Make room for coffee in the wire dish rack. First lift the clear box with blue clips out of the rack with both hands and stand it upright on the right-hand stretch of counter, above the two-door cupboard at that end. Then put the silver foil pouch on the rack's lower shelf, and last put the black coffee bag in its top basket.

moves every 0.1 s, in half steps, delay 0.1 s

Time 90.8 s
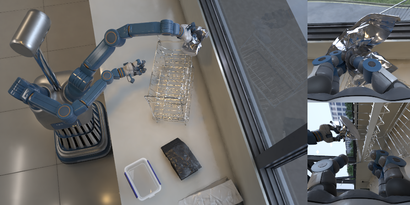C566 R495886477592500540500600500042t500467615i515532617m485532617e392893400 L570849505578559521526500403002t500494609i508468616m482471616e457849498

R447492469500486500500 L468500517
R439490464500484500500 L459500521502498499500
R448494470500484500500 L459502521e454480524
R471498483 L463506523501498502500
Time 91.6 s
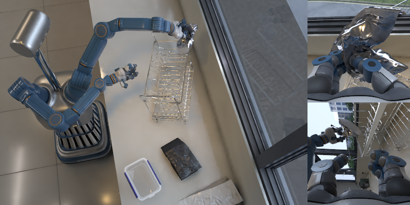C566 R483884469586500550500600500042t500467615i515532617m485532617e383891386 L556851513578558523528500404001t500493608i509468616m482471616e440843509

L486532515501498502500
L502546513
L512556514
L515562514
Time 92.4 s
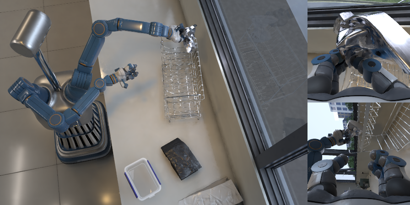C566 R484885469586500550500600500042t500467615i515532617m485532617e382891386 L556863515577559524529502404001t500494608i512469616m487469617e438846512

hold
L502502499
hold
hold
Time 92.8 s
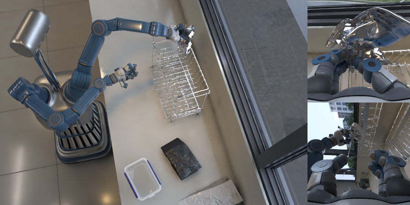C566 R483884469586500550500600500042t500467615i515532617m485532617e382891386 L556863515577559524529501404001t500494609i512470616m485471616e438846512

hold
hold
hold
hold
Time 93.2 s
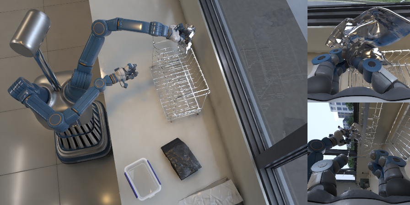C566 R483884469586500550500600500042t500467615i515532617m485532617e382891386 L556863515577559524529501404001t500494609i513470616m485471616e438846512

hold
hold
hold
hold
L481500496500496500500
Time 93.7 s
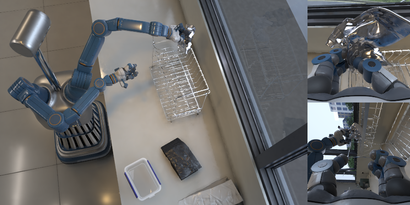C566 R483884469586500550500600500042t500467615i515532617m485532617e382891386 L556863515577559524529501404000t500494608i513471616m485471616e438846512

L463502492500494500500
L454502490500494500500
L454502490500492500500
R500500500 L456502492501492502500
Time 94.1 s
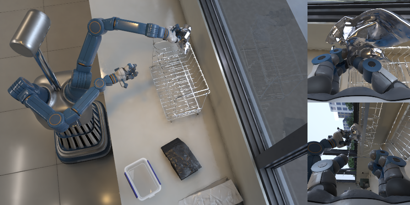C566 R483884469586500550500600500042t500467615i515532617m485532617e383891386 L549863514577558526532500405000t500494609i513471615m484471616e432842513

L453500491499492503500
L453500491499492503500
L456502492501492502500
L454502490500492500500
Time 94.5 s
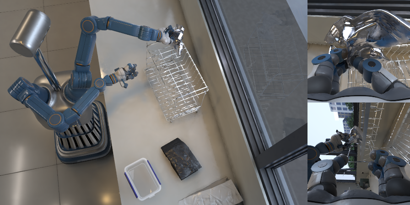C566 R483884469586500550500600500042t500467615i515532617m485532617e383891387 L539864512575558531538500408000t500494609i513471615m484471616e423838512

L454500490498492501500
L457502491499494503500
L464504493499494503500
L478500496
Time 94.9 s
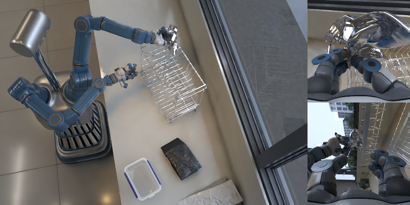C566 R483884469586500550500600500042t500467615i515532617m485532617e383891387 L530864510573558535543500410000t500494609i513471615m484471616e416836512

L491498497
hold
hold
hold
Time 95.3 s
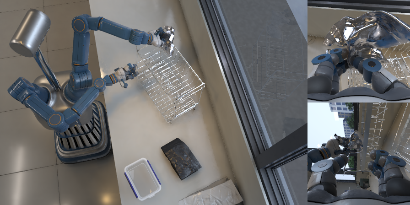C566 R483884469586500550500600500042t500467615i515532617m485532617e383891387 L527865510572558537545500411000t500494609i513471615m484471616e413836512

hold
hold
hold
hold
R517508515500496500500
